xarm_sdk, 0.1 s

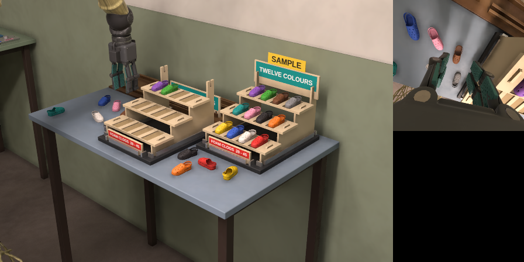R 689 -80 119, 0 -1 -100, 23 -97 1, 50. Base. Camera -282 -1617 793, 58 69 -43, 76 -65 -2
arm.set_servo_cartesian([689.4, -79.9, 118.8, 179.6, -0.1, 13.3])
arm.set_gripper_position(379)
base.move(0.0, 0.0, 0.0)

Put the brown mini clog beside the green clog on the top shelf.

arm.set_servo_cartesian([686.1, -74.9, 78.5, 180.2, 0.0, 14.2])
base.move(-0.1, 0.0, 0.0)
